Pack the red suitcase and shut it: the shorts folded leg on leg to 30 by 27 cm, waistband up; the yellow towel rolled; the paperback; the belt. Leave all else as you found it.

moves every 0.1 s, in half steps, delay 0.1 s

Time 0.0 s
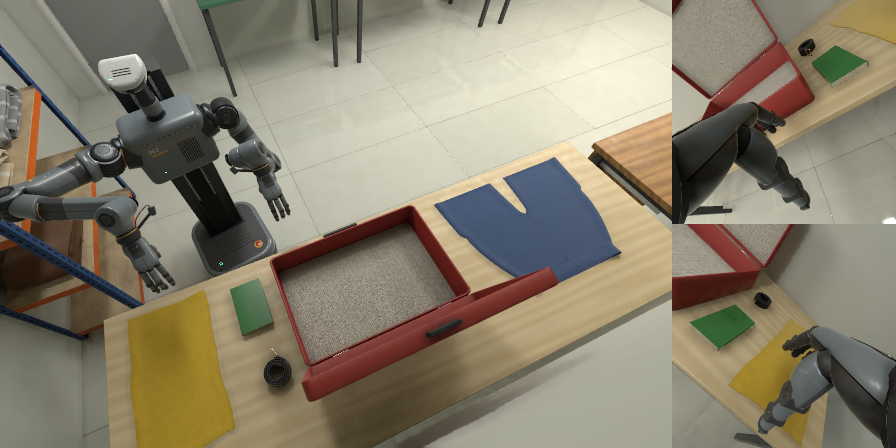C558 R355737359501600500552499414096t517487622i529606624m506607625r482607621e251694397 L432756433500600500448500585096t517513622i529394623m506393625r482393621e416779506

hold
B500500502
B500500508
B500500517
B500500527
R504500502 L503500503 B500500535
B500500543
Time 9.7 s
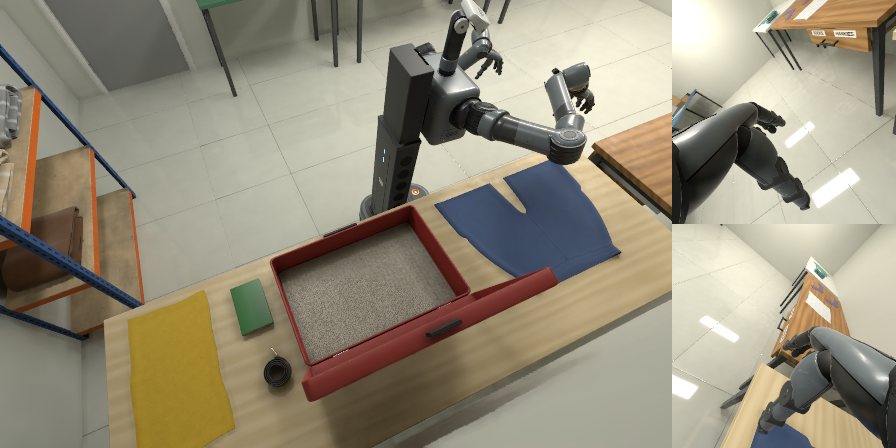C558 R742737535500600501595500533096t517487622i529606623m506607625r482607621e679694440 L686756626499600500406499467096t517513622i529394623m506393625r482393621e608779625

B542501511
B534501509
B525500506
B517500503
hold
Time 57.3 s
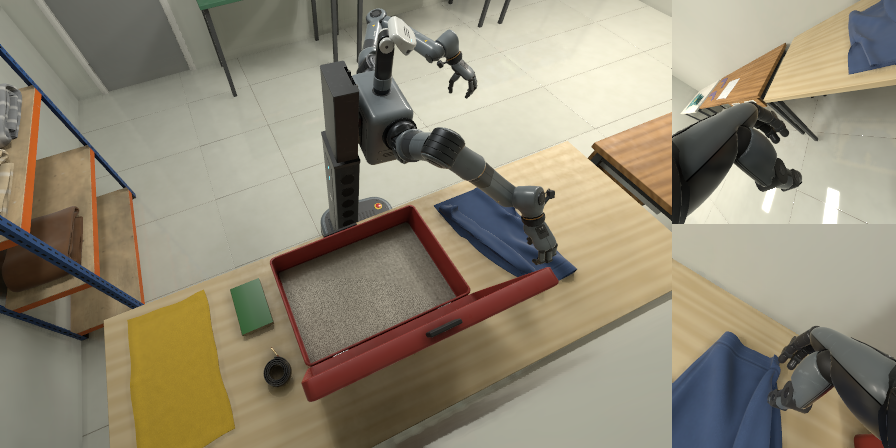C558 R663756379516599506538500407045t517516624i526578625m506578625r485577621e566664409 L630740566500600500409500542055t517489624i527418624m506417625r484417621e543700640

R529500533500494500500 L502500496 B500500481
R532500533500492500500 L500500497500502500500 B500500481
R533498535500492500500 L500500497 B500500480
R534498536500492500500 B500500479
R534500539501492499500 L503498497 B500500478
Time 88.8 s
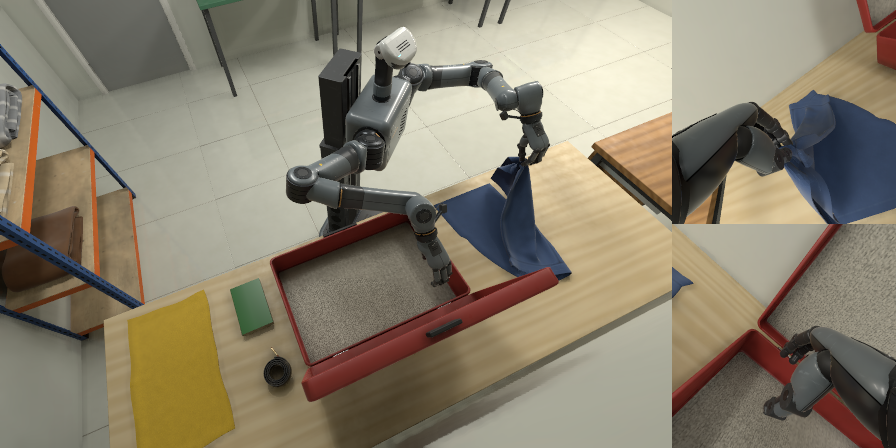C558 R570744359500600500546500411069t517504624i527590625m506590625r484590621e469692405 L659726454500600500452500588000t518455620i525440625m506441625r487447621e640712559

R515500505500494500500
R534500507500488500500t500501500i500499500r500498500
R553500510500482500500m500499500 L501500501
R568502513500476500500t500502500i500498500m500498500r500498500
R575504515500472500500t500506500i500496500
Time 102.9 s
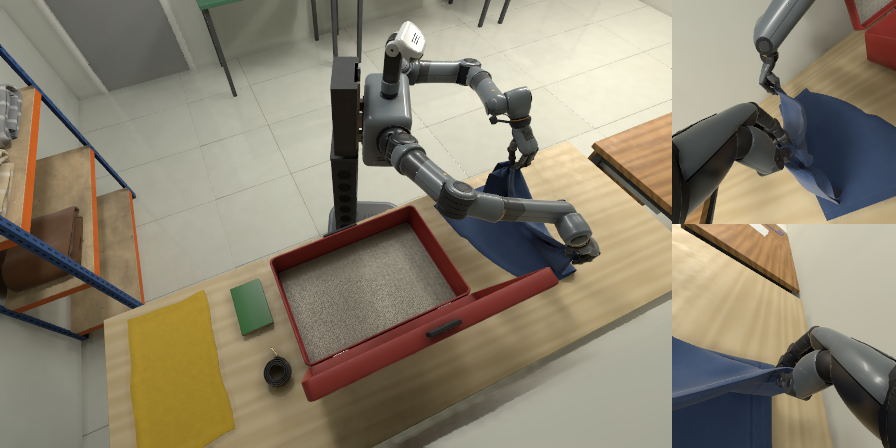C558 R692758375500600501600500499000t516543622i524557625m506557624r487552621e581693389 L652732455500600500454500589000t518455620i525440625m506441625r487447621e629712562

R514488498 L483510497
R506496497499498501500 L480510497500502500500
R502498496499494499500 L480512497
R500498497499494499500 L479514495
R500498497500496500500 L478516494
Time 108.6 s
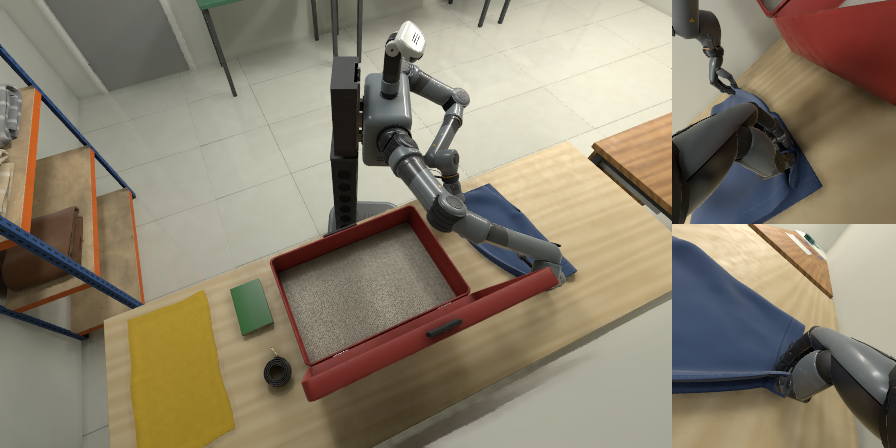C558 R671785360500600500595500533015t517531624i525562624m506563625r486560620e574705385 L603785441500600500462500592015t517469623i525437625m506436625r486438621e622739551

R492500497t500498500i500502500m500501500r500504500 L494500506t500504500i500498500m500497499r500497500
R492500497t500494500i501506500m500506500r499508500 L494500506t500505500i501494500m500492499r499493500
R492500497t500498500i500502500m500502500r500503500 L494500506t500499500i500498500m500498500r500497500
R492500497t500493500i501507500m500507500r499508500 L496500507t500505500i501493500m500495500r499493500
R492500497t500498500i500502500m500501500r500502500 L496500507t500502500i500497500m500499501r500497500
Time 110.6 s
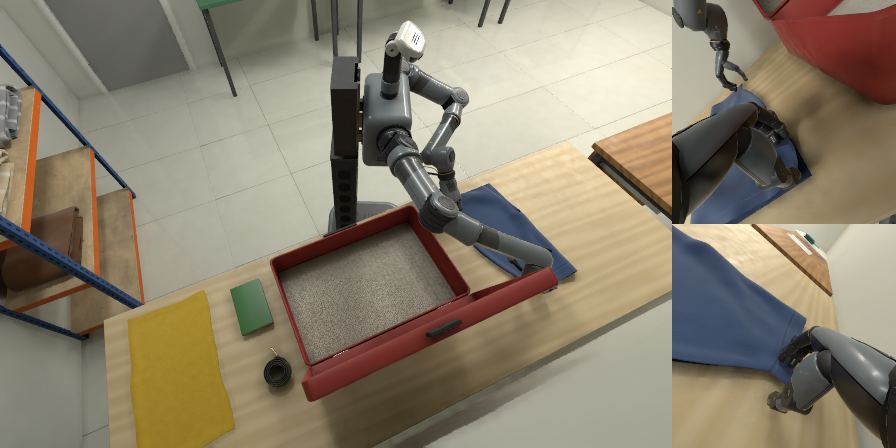C558 R662784356500600500595500533049t516514624i527580625m506580624r484580621e567702383 L600784444500600500462500592049t516486624i527420625m506420625r484420621e622739552

hold
hold
hold
R498482504501504499500e493482501 L500484503
R494462506501510499500 L500464503500498500500
R488442511500518500500 L503448506
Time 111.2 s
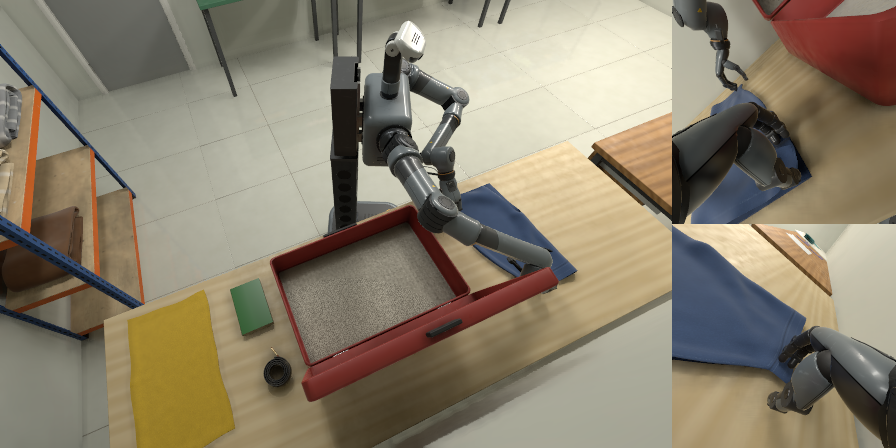C558 R662782357500600501595500531050t516514624i527580625m506580625r484580621e565699383 L600782444500600500462500592049t516486624i527420625m506420625r484420621e622738552

R483434517499524501500t500499500i500501500r500501500 L503438509499496501500t500501500i500499500m500499500r500499500
R480434522499528501500 L508436512500496500500
R475440529500532500500t500498500i500502500m500501500r500502500 L514440515500496500500t500502500i500499500m500499500r500498500e513470507
R472444535500534500500r500501500 L521444519500494500500i500499500m500499500
R468446539500534500500m500502500r500501500 L528446523i500499500m500499500
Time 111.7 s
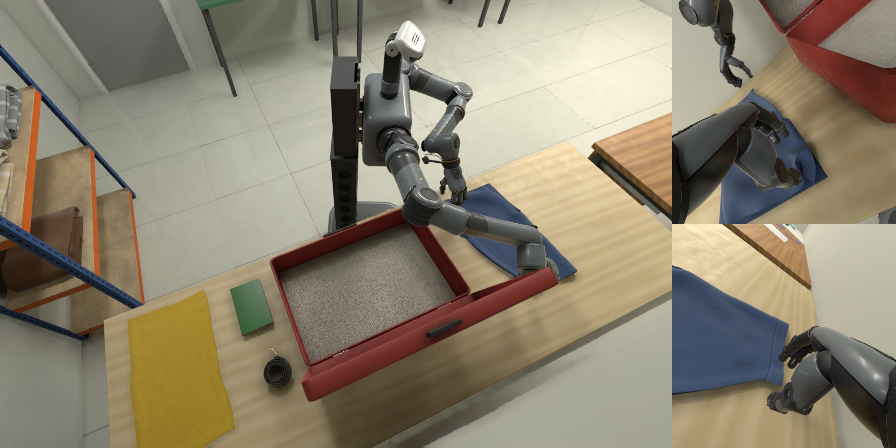C558 R656765362500600500600500506052t516513624i527581625m506581625r484581621e548690383 L603766447500600500458500591052t516487624i527419625m506419625r484419621e625732554

R465448544500534500500m500501500r500501500 L533448529500496500500i500499500m500499500
R459454550500534500500t501499500i500501500m500501500 L537452534500494500500t500501500i500498500m500498500r500499500
R456462555500534500500m500501500r500501500 L542456535m500499500
R453468558500534500500t500499500i500501500r500501500 L546462537501496501500m500499500r500499500
R459478550501528501500t500499500 L540472534501496501500
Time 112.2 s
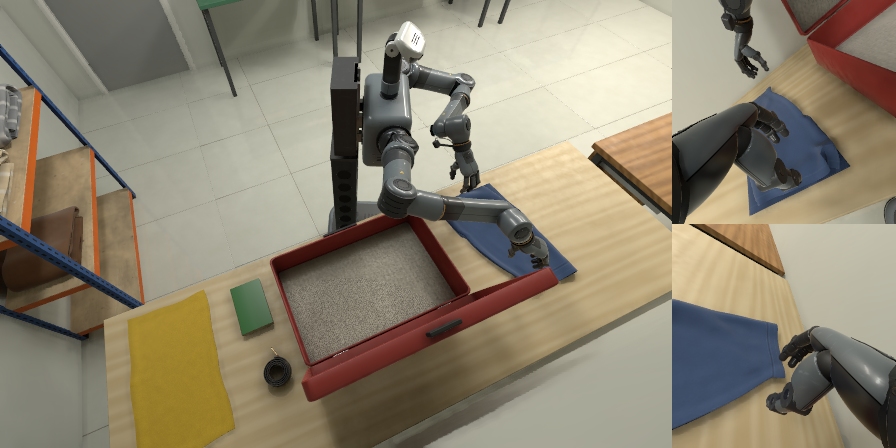C558 R646753375501600500597499475054t517511624i527582625m506582625r484582621e532684387 L613753455500600500454500589055t516489624i527417625m506417625r484418621e627727563

R471486536501520501500 L530482526500496500500
R485496519 L518490513
L506498503
R500502500
R500500500500500500500
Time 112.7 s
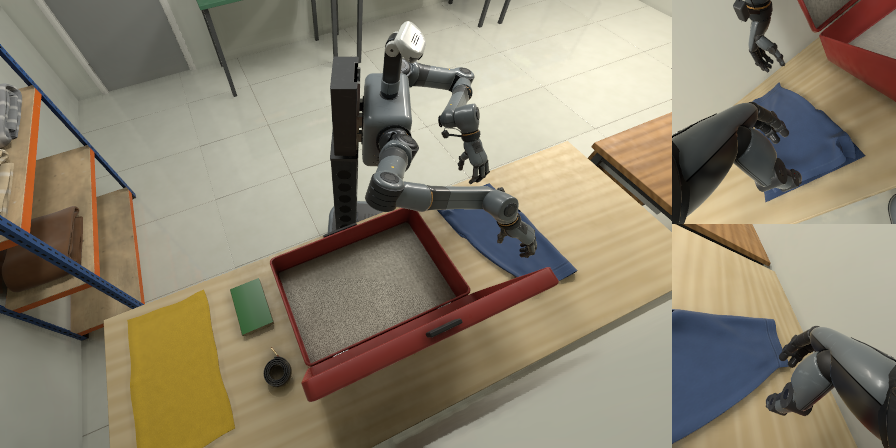C558 R640750382500600500593500464055t517511624i527582625m506583625r484583621e528683389 L618750460499600500453500588055t516489624i527417625m506417625r484417621e627726567

hold
hold
L520500495t501502500i500499500m500498500r500498500
L544500488t501503500i500498500m500497500r500497500
L568498482500502500500t500504500i500496500m500496500r500496500
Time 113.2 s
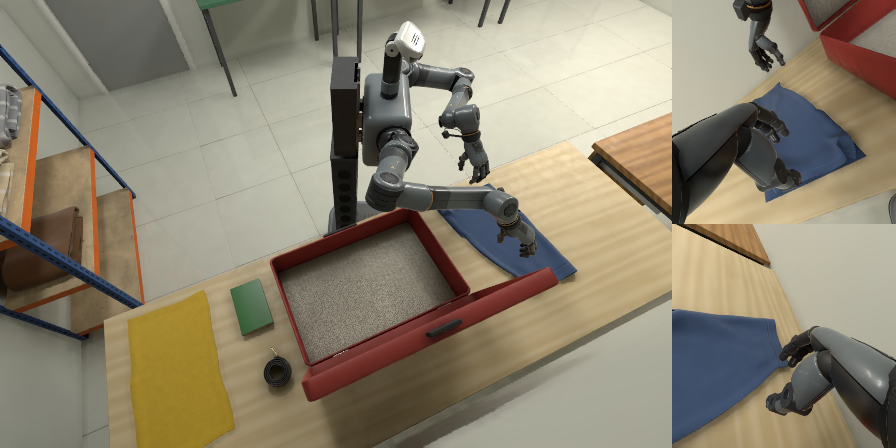C558 R640750382500600500593500463055t517511624i527582625m506583625r484583621e528682389 L622750458499600500453500588057t517490624i527416625m506416625r484416621e627726567

L587498478i500498500m500498500r500498500
L595500476500502500500t500504500i500496500m500496500r500496500
L597500477m500498500r500498500
L597498477499502499500t500505500i500495500m500495500r500495500e503482477
Re497506497 L595498476t500503500i500498500m500498500r500498500e502480470
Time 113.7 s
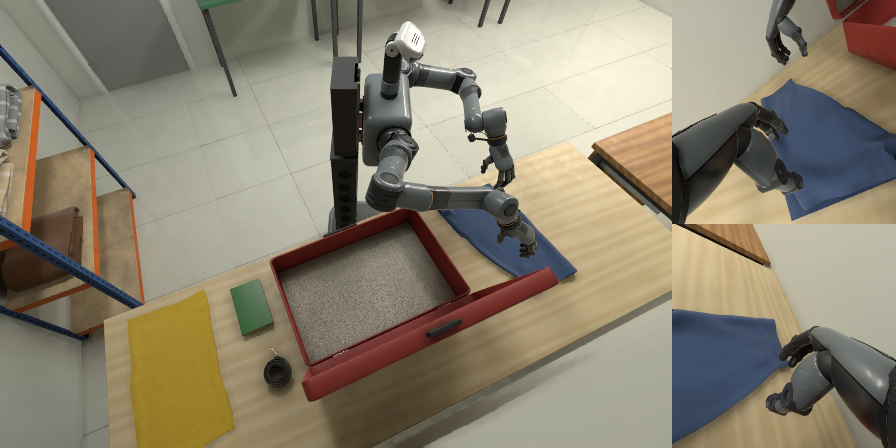C558 R640750382500600500593500464055t517511624i527582625m506583625r484583621e528682389 L645750453499600501454499589066t517495624i527412625m506412625r484412621e628722562

L595500476500502497500t500505500i500495500m500495500r500495500
L591500477t500503500i500497500m500497500r500497500
L575498481t500504500i500496500m500496500r500496500
L554500487
L527500494
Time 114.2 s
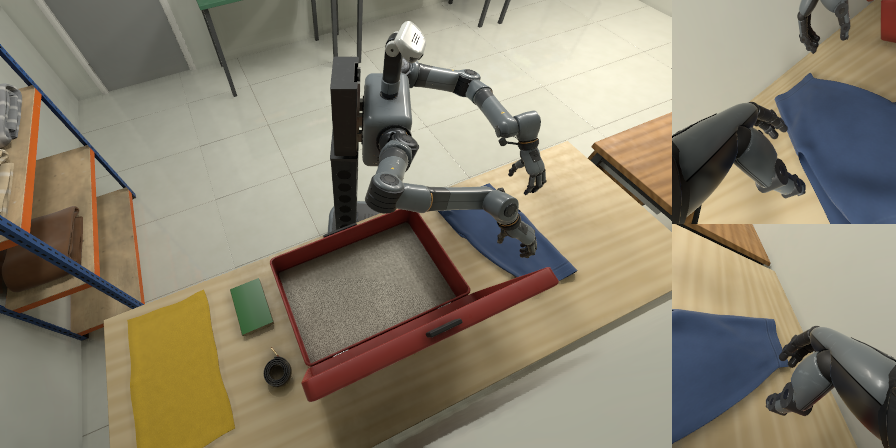C558 R640750382500600500593500464055t517511624i527582625m506583625r484583621e528683389 L669750447499600501455499590079t517501624i528406625m506406625r483406621e628718551

L510500499499500499500
L501498501
hold
hold
R501500501 L501500501
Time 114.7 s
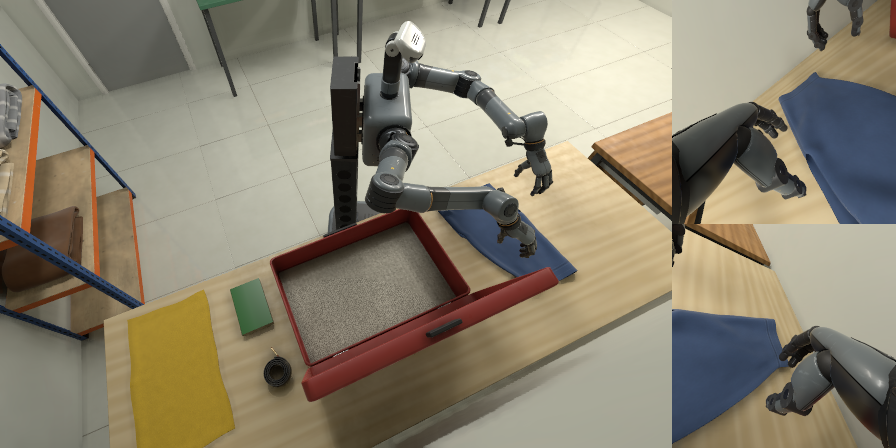C558 R640750382500600500593500464055t517511624i527582625m506583625r484583621e528683389 L670750447500600500456500590080t517502624i528405625m506405625r483405621e628718551

R503500503 L501500504 B500500499
B500500497
R501500501 B500500496
R503500503500498500500 L500500503 B500500494
R504500504 L503500506500498500500 B500500493
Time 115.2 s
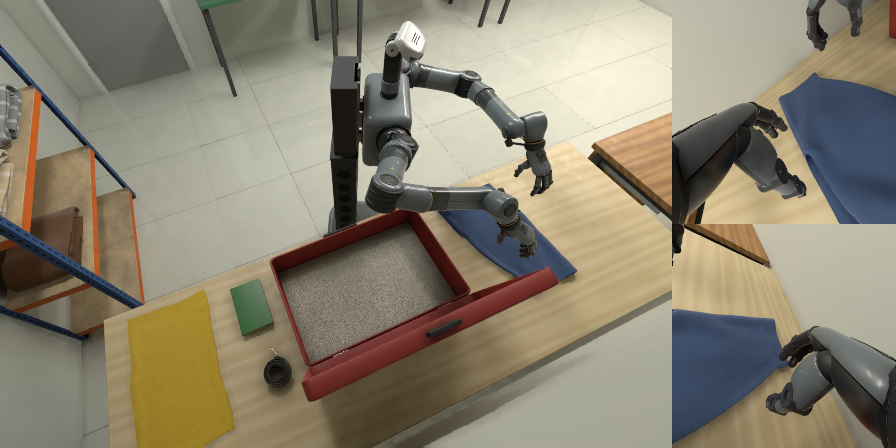C558 R640750381500600500593500463055t517511624i527582625m506583625r484583621e527683388 L669750446500600500456500590080t517502624i528405625m506405625r483405621e628718551

R507498507 L504500507 B500500492
R510498510500498500500 L505500511500498500500 B500500492
R512500510 L505500514500498500500 B500500491
R515500513500496500500 L507500516500496500500 B500500489
R515500513500496500500 L508498517500496500500 B500500488
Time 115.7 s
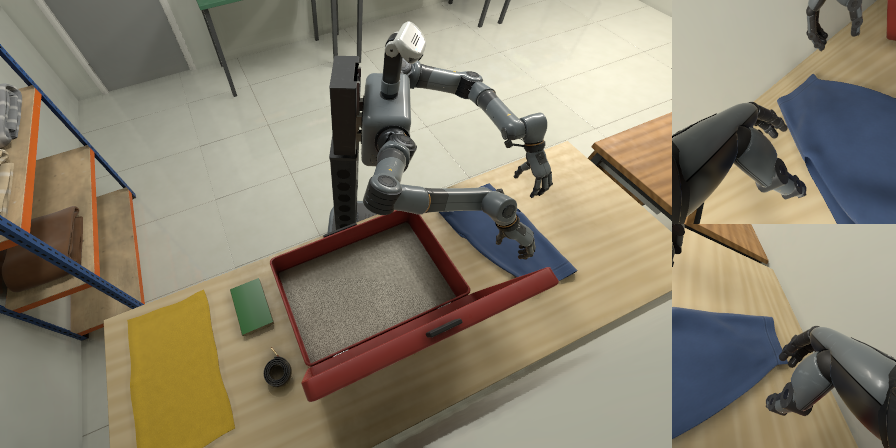C558 R638750380500600500593500462055t517511624i527582625m506583625r484583621e526684387 L669750444500600500457500590080t517502624i528405625m506405625r483405621e630719550

R517498515500496500500 L508498520500496500500 B500500488
R519498517500496500500 L508500523500496500500 B500500487
R521498519500494500500 L511500526500496500500 B500500486
R524500519500494500500 L513500526500494500500 B500500485
R525500520500494500500 L513500526500494500500 B500500484
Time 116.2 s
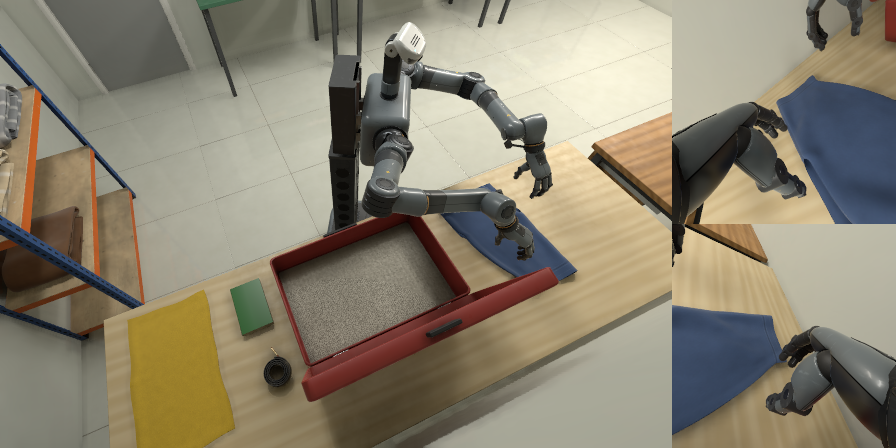C558 R638750380500600500592500462055t517511624i527582625m506583625r484583621e525685386 L669750444500600500457500591080t517502624i528405625m506405625r483405621e632720550

R525500523500494500500 L512500527500494500500 B500500483
R526500522499494499500 L512500530500494500500e504496527 B500500482
R529498525499494499500 L515500533500494500500 B500500481
R530498526501494499500 L516500534501494501500 B500500481
R532500528501492499500 L516500534501492501500 B500500480
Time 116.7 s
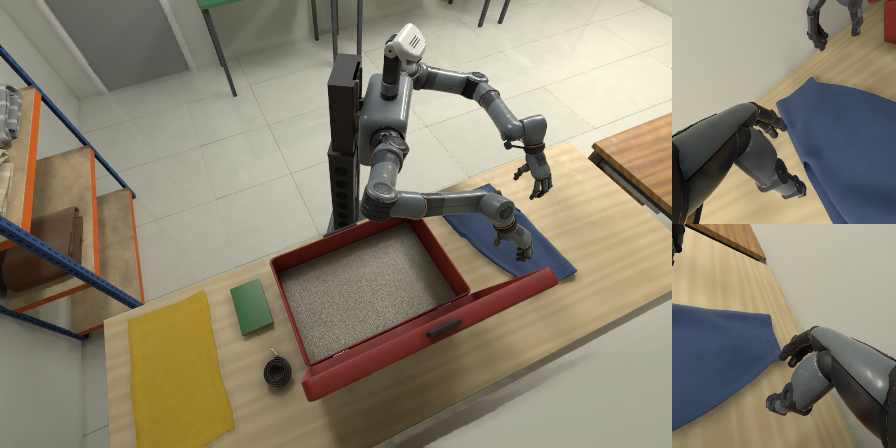C558 R637750379500600500592500461055t517511624i527582625m506583625r484583621e523687384 L668750442500600500458500591080t517502624i528405625m506405625r483405621e636720550

R533500529500492500500 L516498537500492500500 B500500479
R535500531500492500500 L517498539500492500500 B500500479
R536498532500492500500 L519500540500492500500 B500500479
R539500532500492500500 L520500542500492500500 B500500478
R537500531500492500500 L520500542500492500500 B500500477
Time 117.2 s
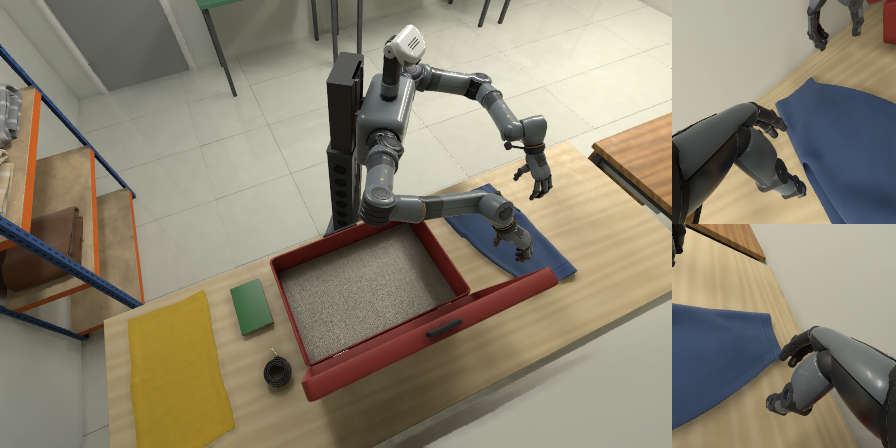C558 R636750378500600501592500460055t517511624i527582625m506583625r484583621e523690381 L668750442500600500459500591080t517502624i528405625m506405625r483405621e640721550

R537500531500492500500 L520500542500492500500 B500500476
R539498532499490499500 L519500543500492500500 B500500476
R540498534499490499500 L520500544501490501500 B500500476
R542500535500492500500 L521500546501490501500 B500500476
R543500537500492500500 L521500546500490500500 B500500475
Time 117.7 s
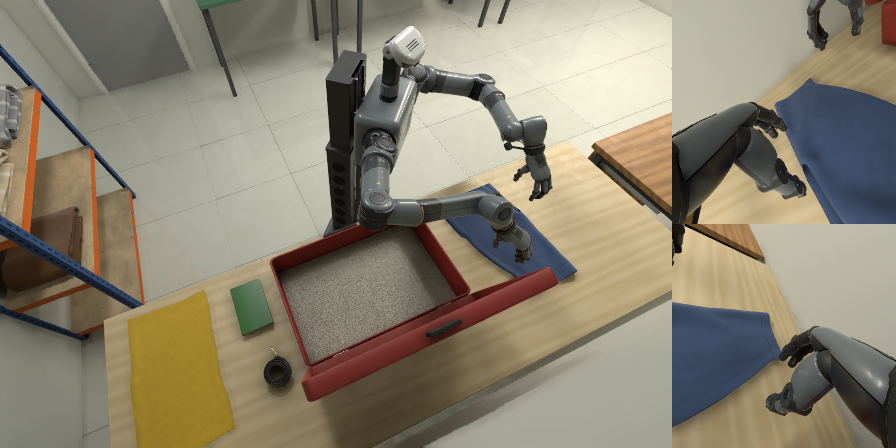C558 R635750378500600500592500460055t517511624i527582625m506583625r484583621e522693380 L667750441500600500459500591080t517502624i528405625m506405625r483405621e644722550

R543500537500490500500 L523500547500490500500e499496545 B500500475
R543500537501490499500 L520498547500490500500 B500500475
R544498538501490499500e541504497 L521500549500490500500 B500500475
R544498538500490500500e545500498 L523500547501490499500 B500500474
R544500538499490499500 L524500549501490501500 B500500474
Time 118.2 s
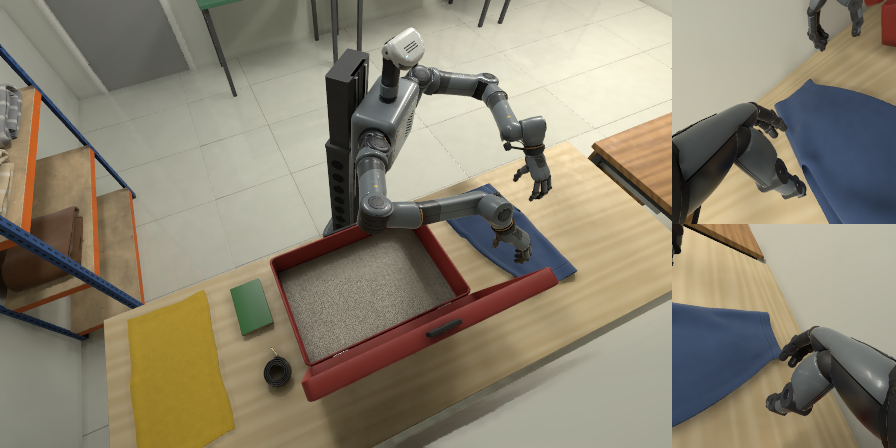C558 R635750377500600501591500459055t517511624i527582625m506583625r484583621e521695379 L667750441501600500459500591080t517502624i528405625m506405625r483405621e647722551

R544500538499490499500 L524500549501490501500 B500500474
R544500538500490500500 L523500550500490500500 B500500475
R547498538500490500500 L523500550500490500500 B500500475
R546500539500490500500 L523500550500490500500 B500500475
R544500538500490500500 L523500547500490500500 B500500475
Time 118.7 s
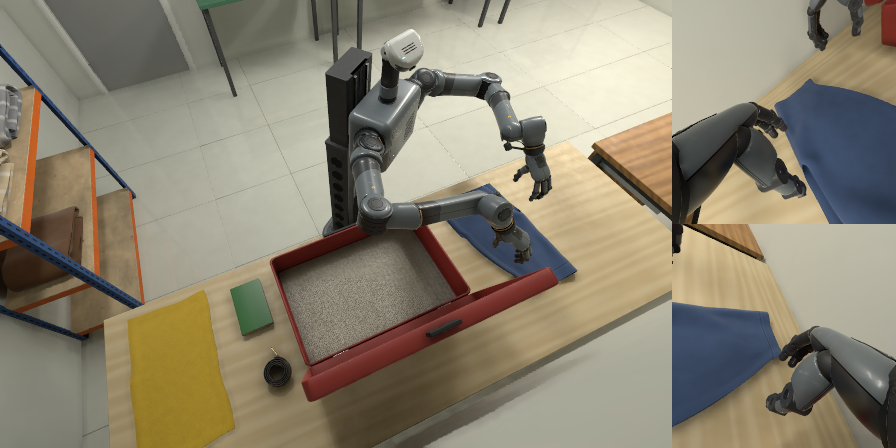C558 R635750378500600500591500459055t517511624i527582625m506583625r484583621e521697379 L667750441500600500459500591080t517502624i528405625m506405625r483405621e650722551

R543500537500490500500 L521500546501490501500 B500500475
R543498537500490497500 L521500546501492501500 B500500475
R543500537500490497500 L523500547500492500500 B500500476
R543500537500490500500 L523500547500490500500 B500500477
R543500537500490500500e544498505 L521498549500490500500e492484544 B500500477
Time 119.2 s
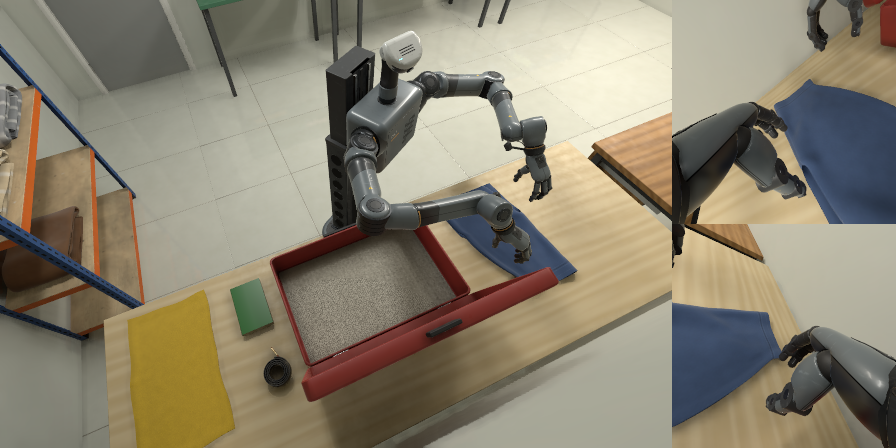C558 R635750378500600501592500460055t517511624i527582625m506583625r484583621e521699381 L667750441500600500459500591080t517502624i528405625m506405625r483405621e652720552

R542500535500490500500 L521500546501490499500e492482544 B500500477
R540498534500490500500 L520500544501490499500 B500500477
R540500534500492500500 L519500543501492501500 B500500478
R540498534499492499500 L520498542501492501500 B500500479
R539500532499492499500 L521500543500490500500 B500500480
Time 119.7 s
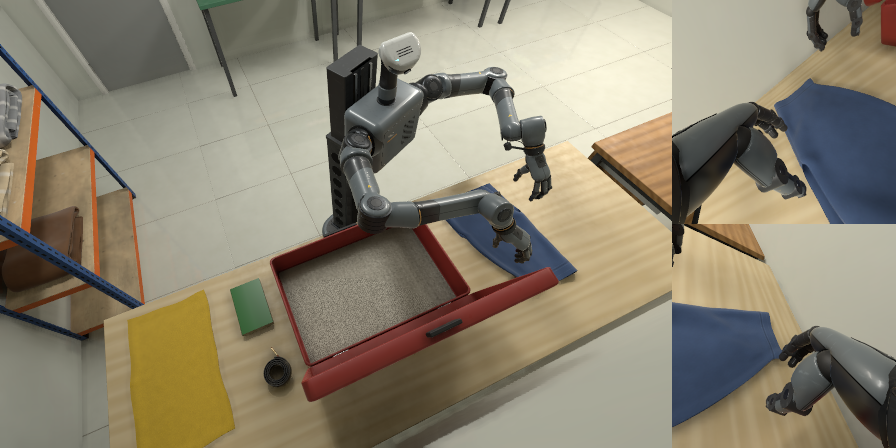C558 R636750378500600500592500460055t517511624i527582625m506583625r484583621e521700383 L668750441500600500459500591080t517502624i528405625m506405625r483405621e654716553

R539500532500490500500 L520500542500490500500 B500500480
R536500532501492499500 L519500540500492500500 B500500481
R535498531501492499500 L517498539500494500500 B500500482
R532500528500492500500 L516500537500492500500 B500500483
R533500526500492500500e529498508 L516500534500492500500 B500500483
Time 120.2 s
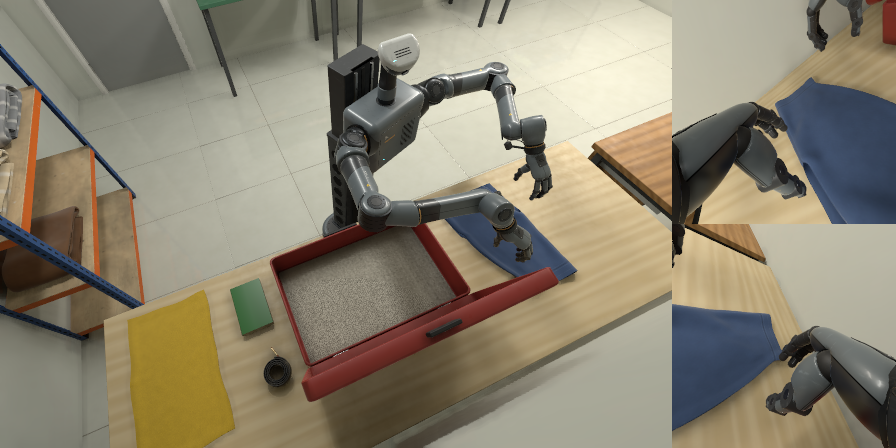C558 R636750379500600501592500461055t517511624i527582625m506583625r484583621e522701385 L668750442500600500458500591080t517502624i528405625m506405625r483405621e654712555

R530500526499494499500e529494508 L516500534500494500500 B500500484
R528498523499494499500 L516500532500494500500 B500500485
R528500523500494500500 L513500531500494500500 B500500486
R528498523500494500500 L512500530501494501500 B500500487
R525500523500494500500 L512500527501494501500 B500500488
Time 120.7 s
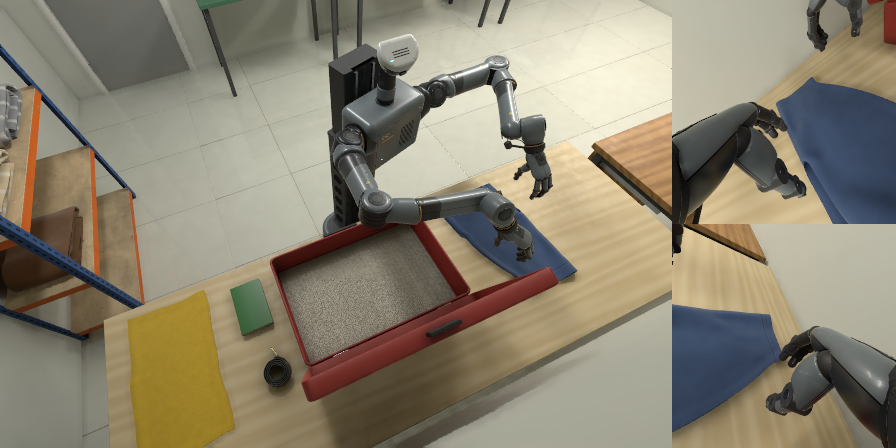C558 R637750379500600500592500461055t517511624i527582625m506583625r484583621e523701388 L668750443500600500458500591080t517502624i528405625m506405625r483405621e653706556

R524500519500494500500 L512498524500494500500 B500500489
R521500516 L511500523500494500500 B500500490
R519498517501496499500 L509500521 B500500491
R518500516500496500500 L509500521500496500500 B500500492
R517500515499496499500 L509498519 B500500493
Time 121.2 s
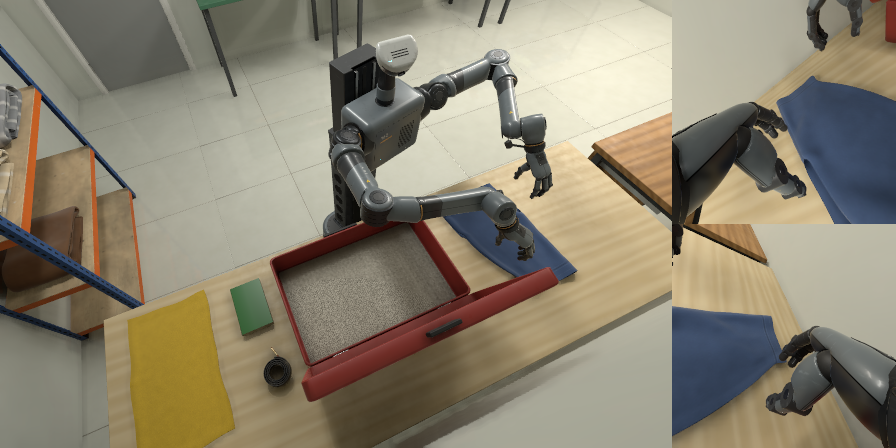C558 R638750380500600501592500462055t517511624i527582625m506583625r484583621e524702390 L669750444500600500457500590080t517502624i528405625m506405625r483405621e652700557

R514500512499496499500 L507500516500496500500 B500500495
R512500510 L505500514 B500500495
R510500510500498500500 L505500511500498500500 B500500496
R507498507500498500500 L504500507
R506498506 L503500509500498500500
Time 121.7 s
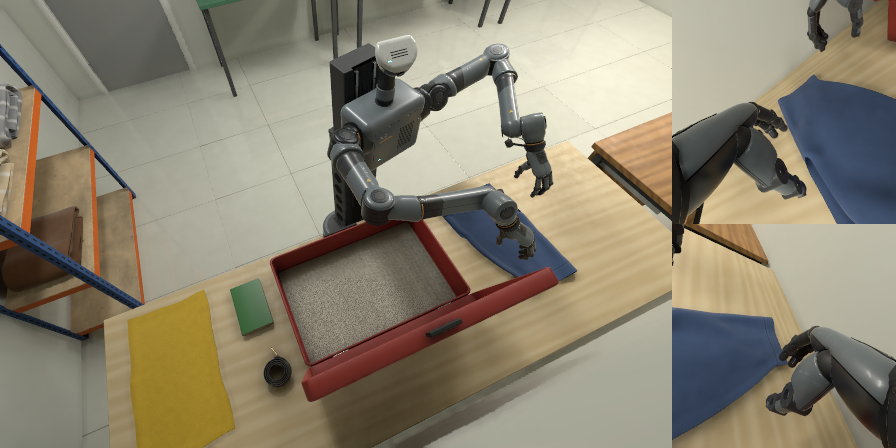C558 R639750381500600500593500463055t517511624i527582625m506583625r484583621e525702391 L669750445500600500457500590080t517502624i528405625m506405625r483405621e650696558

R506500506500498500500 L503500509
R504500504
R503500503 L501498501
L501498501
R500500500
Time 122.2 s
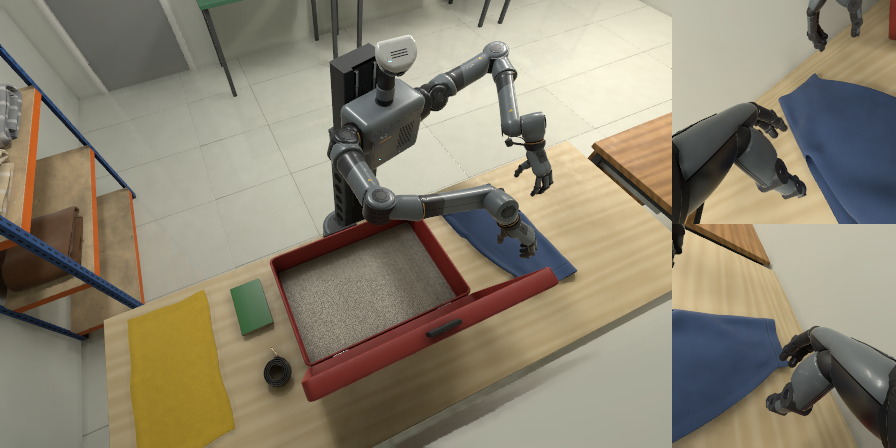C558 R640750382500600500593500463055t517511624i527582625m506583625r484583621e526702391 L670750446500600500456500590080t517502624i528405625m506405625r483405621e649695558

hold
hold
R497506506500506500500t500498500i500502500m500502500r500502500 L503506492
R494512511500514500500t500497500i500503500 L506512483500502500500t500501500i500499500m500499500r500499500
R492520518500522500500t500496500i500504500m500504500r500504500 L508520473
R489524524500528500500t500498500i500502500m500502500r500502500 L511524465500502500500t500502500i500498500m500498500r500498500
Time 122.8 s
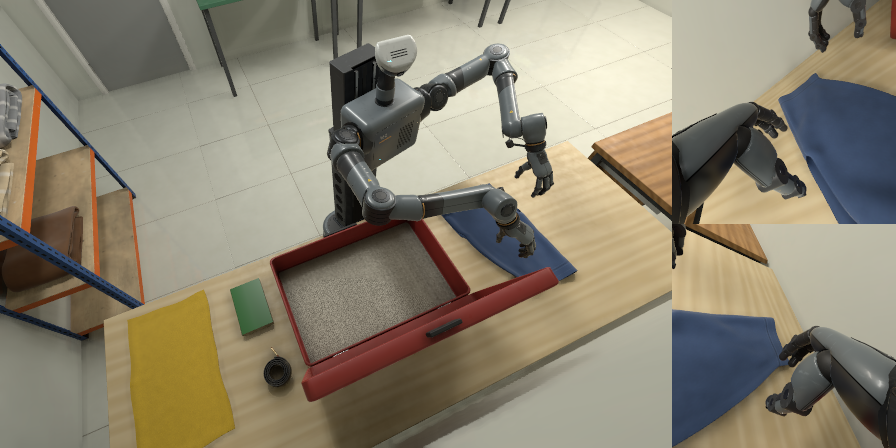C558 R639752384500600500589500455060t517508624i527585625m506585625r484585621e525703391 L671752443500600500457500590081t516502624i528405625m506405625r483405621e652700556

R488528528500530500500t500495500i500505500m500505500r500505500 L511528462500504500500
R488528528500530500500t500498500i500502500m500502500r500502500 L511526462i500498500m500498500r500498500
R488528528500530500500t500494500i501506500m500506500r499506500 L511528462500504500500t500501500
R488526525499530501500t500497500i500502500m500502500r500502500 L511526462499504499500t500501500i500499500m500498500r500498500
R488526525499528501500t500493500i501506500m500507500r499507500 L511528462499504499500i500499500
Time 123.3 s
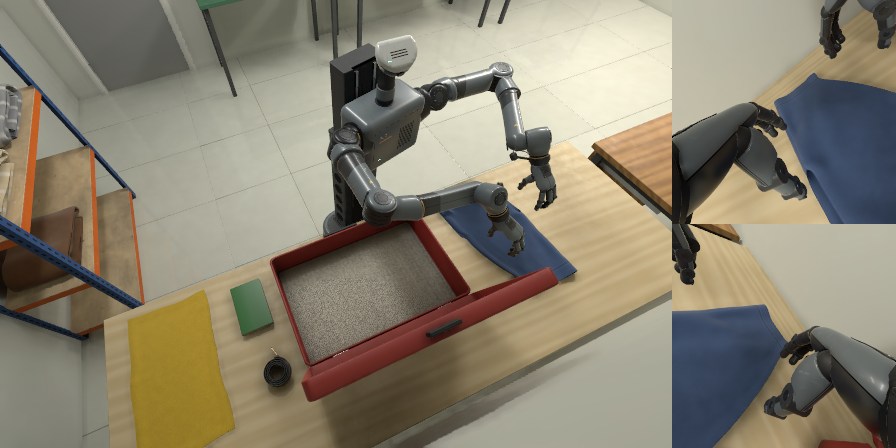C558 R636759391501600500575500434070t517503624i528590625m506590625r483591621e527706391 L674759434499600500460499591085t516504624i528402625m506402625r483402621e657713546

R488526528500528500500t500497500i500502500m500503500r500502500e514506506 L511526462t500502500i500499500m500498500r500498500
R488528525500530500500t500493500i501507500m500507500r499507500e518506508 L514526462500502500500i500499500e507530463
R489526527500530500500t500497500i500503500m500503500r500503500 L512526464500504500500i500499500
R491520522500524500500t500495500i500505500m500505500r500505500 L509520469
R493516515500516503500 L505518479
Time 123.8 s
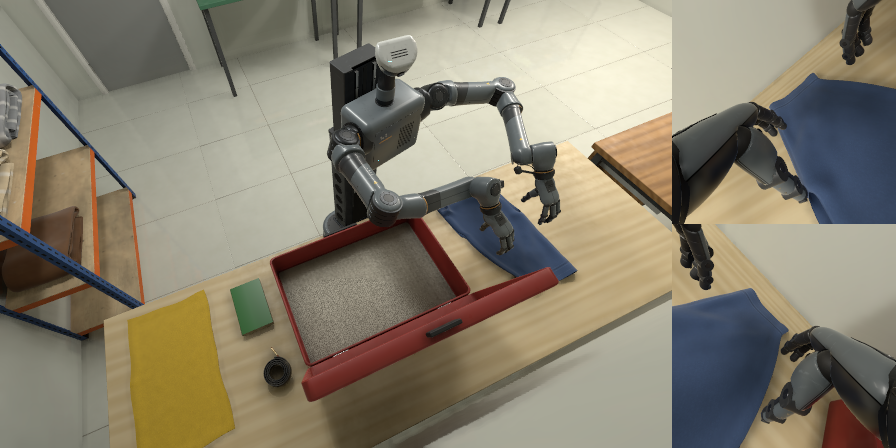C558 R634766398501600500554499416085t516496624i528597625m506597625r483597621e531708393 L677766424499600500463499593090t516507624i528400625m506400625r483400621e659721536

R496506507499508501500
R500502503500502500500 L500502497
hold
hold
hold
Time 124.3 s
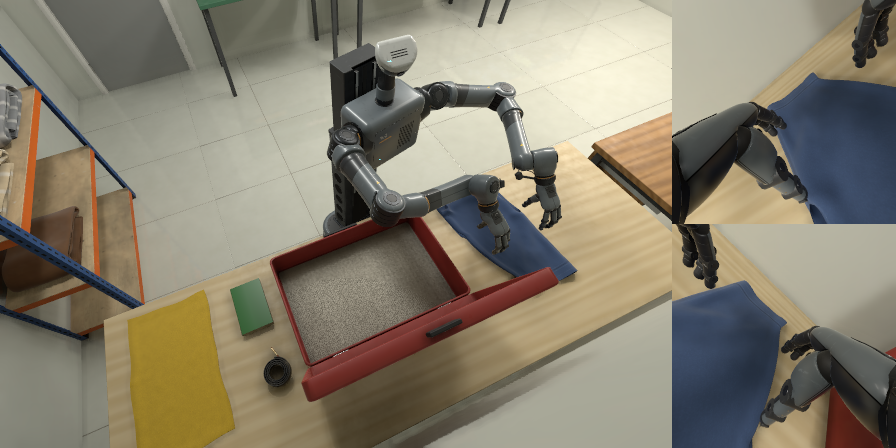C558 R633768399500600500550500413090t516493624i528600625m506600625r483600621e532709394 L678768422500600500463500593090t516507624i528400625m506400625r483400621e659722534

R501520504 L501520504
R503540509 L504538507499500499500
R504550510 L505548509
R504548510 L505548509
R504548510e513516507 L503548509
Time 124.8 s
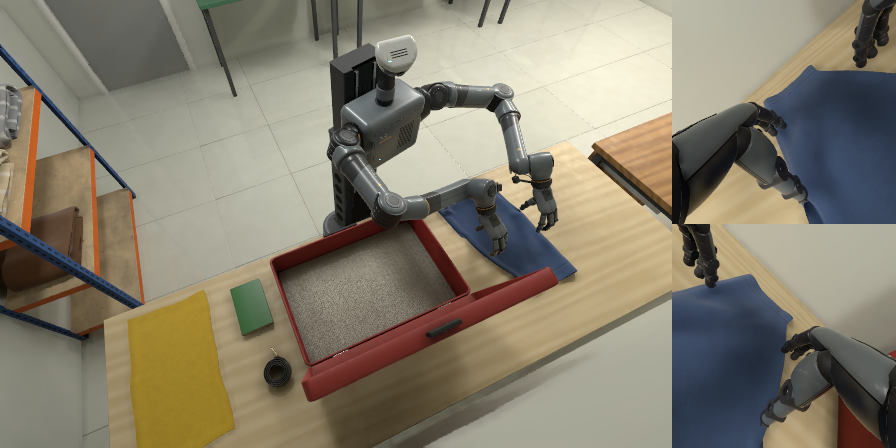C558 R634778402500600500550500413090t516493624i528600625m506600625r483600621e534714395 L679778424500600500463501593090t516507624i528400625m506400625r483400621e658725536

R504542510499502499500 L503544509499498499500
R503526509 L503528506
R500510503
hold
R499500499
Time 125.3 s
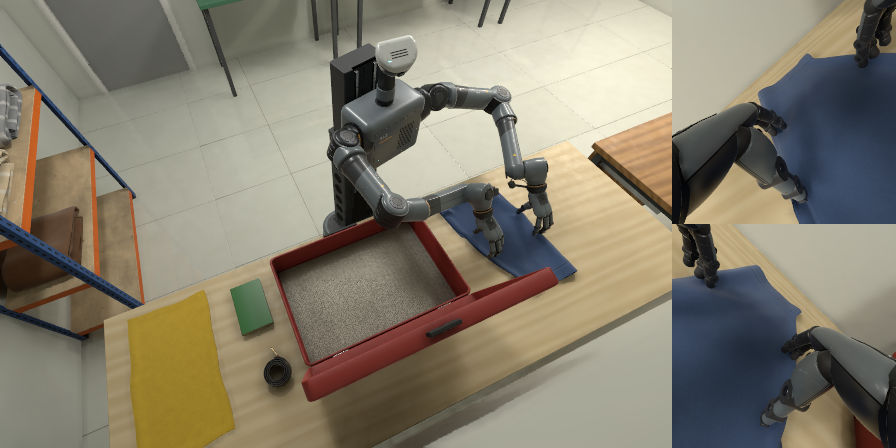C558 R634783403501600499549499413090t516493624i528600625m506600625r483600621e536716396 L679783425501600499462501592090t516507624i528400625m506400625r483400621e657728537

hold
hold
R500504500 L500504500
R500510500 L500512500
R500514500 L500516500
R500512500 L500512500
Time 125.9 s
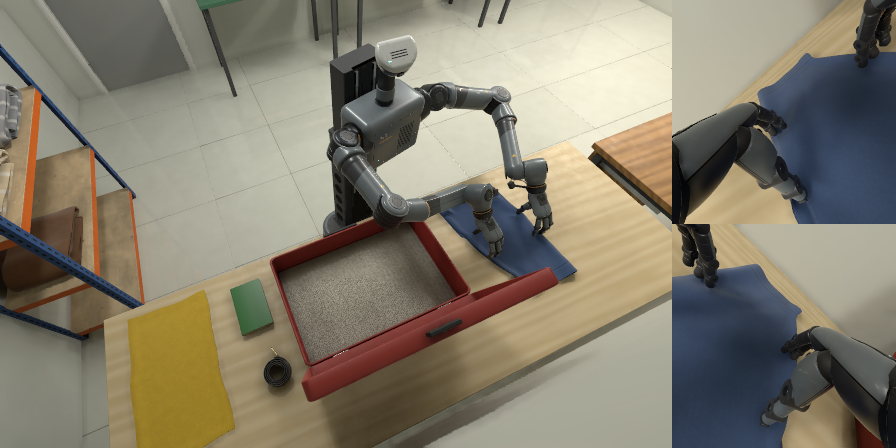C558 R634785402501600499549499413090t516493624i528600625m506600625r483600621e536717396 L679785425501600499462501592090t516507624i528400625m506400625r483400621e657729537

R500508500 L500508500
R499508501 L500508500
R499510501 L500510500
R500510500 L500512500t501500500
R500510500t501500500 L500512500
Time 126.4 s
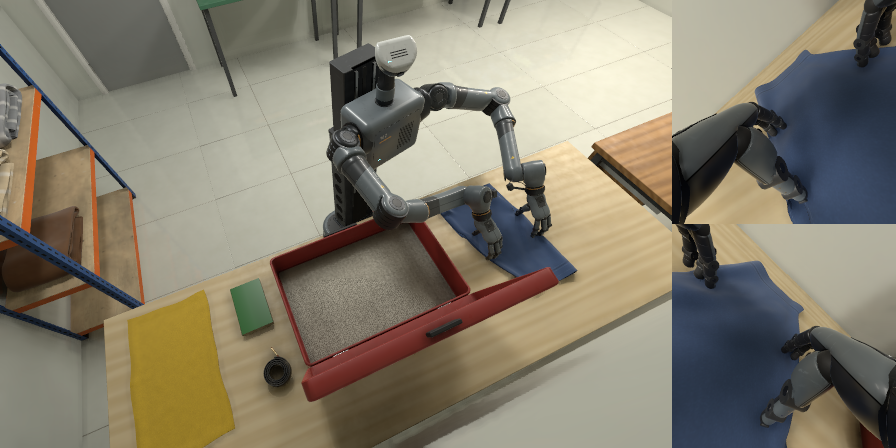C558 R634786402501600499549498413090t516493624i528600625m506600625r483600621e536718396 L679787424501600499462502592090t516507624i528400625m506400625r483400621e657730536

L500514500
R500510500 Lm500499500
R500512500t501501500
Lt502499500
hold
Rm500499500 L500514500t502499501
Lt502498501
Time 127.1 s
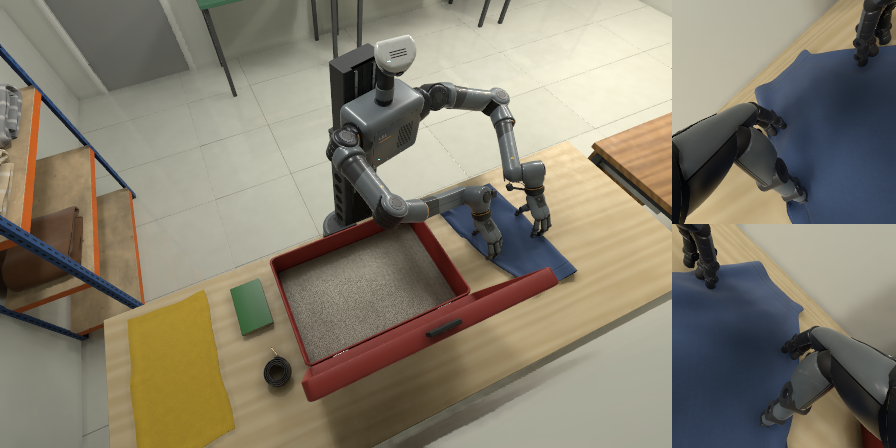C558 R634787403501600499549498413091t516493623i528600625m506601624r483600621e536719396 L679787424502600498462502592091t516507623i528400625m506400624r483400621e657730536

Ri500499500
hold
hold
Rt501505501i500497501m500498501r500495500 Lt501495501i500502500m500501500r500504500
Rt501513502i499493501m500496500r501494500 Lt501485503i499508502m500505501r501506500
Rt501520503i499489502m500493501 Lt501475503i499513502m500508501
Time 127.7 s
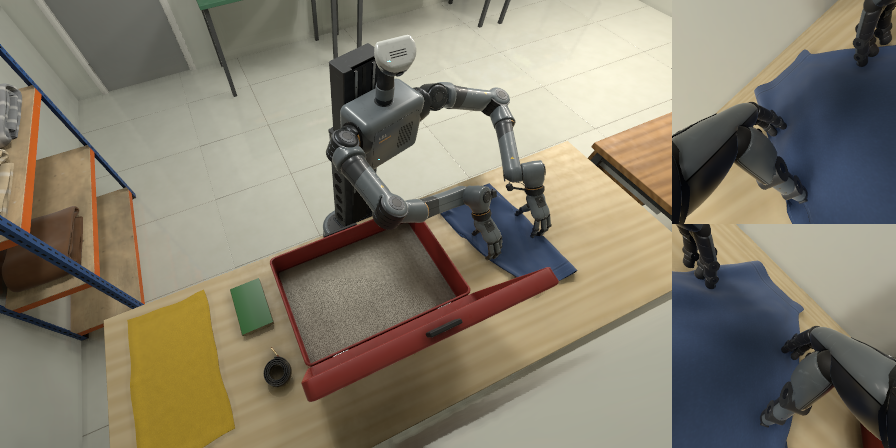C558 R634786403501600499549498413085t516497624i528597625m506599624r483595621e536719396 L679787424501600499462502592084t516503624i528404626m506402625r483405621e657730536

Rt501522502i499489502m500493501 Lt501473502i499514502m500508501
Rt501529500i499485501m500491500r500498500 Lt502470500i499514501m500509500
Rt502526498i499487500m500492500 L503516500t502474497i499512499m500508499r500502500
R502514496t502525496i499487499m500492499r500497500 Lt503478496i499511499m500507499r500503500
Ri499489498m500492499r501494500 Lt502482494i499515497m500510499r500505500
